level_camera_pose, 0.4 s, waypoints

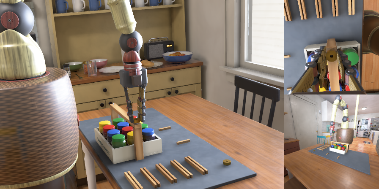R -50 419 1227, 0 100 0, -94 0 -33, 24. Camera 608, -2 26 96, 100 7 0
R487605557500600500406500467024

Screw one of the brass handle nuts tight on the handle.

R487605557500600500417500556012
